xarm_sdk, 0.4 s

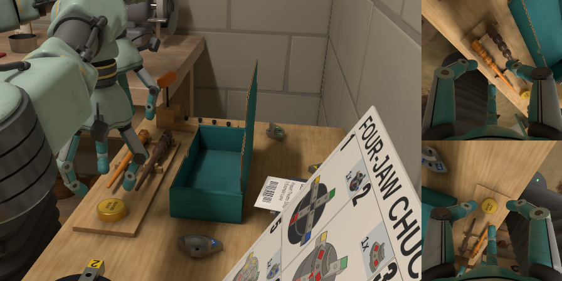R 383 -142 88, 0 -1 -100, -95 30 0, 59, tips 0 -38 146, 33 19 147, -33 19 147. L 395 86 97, 19 -5 -98, 93 -30 19, 58, tips 0 37 146, 32 -19 147, -32 -18 147. Camera 519 -728 430, 3 90 -43, 100 -3 2
right.set_servo_cartesian([383.3, -141.5, 87.9, 179.9, -0.5, -107.5])
right.set_gripper_position(355)
right.move_thumb(0.0, -37.9, 146.3)
right.move_index(32.5, 18.8, 146.6)
right.move_middle(-32.5, 18.8, 146.6)
left.set_servo_cartesian([395.2, 85.9, 97.5, 168.9, -0.7, 72.4])
left.set_gripper_position(346)
left.move_thumb(0.0, 36.8, 146.4)
left.move_index(32.2, -18.5, 146.6)
left.move_middle(-31.9, -18.3, 146.6)

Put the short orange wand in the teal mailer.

right.set_servo_cartesian([383.5, -126.6, 82.0, 179.9, 0.0, -101.0])
right.set_gripper_position(358)
right.move_thumb(0.0, -37.8, 146.3)
right.move_index(32.5, 18.9, 146.7)
right.move_middle(-32.5, 18.9, 146.7)
left.set_servo_cartesian([390.3, 86.9, 86.1, 167.7, 0.2, 79.1])
left.set_gripper_position(347)
left.move_thumb(0.0, 36.9, 146.5)
left.move_index(32.5, -18.8, 146.7)
left.move_middle(-32.2, -18.6, 146.7)
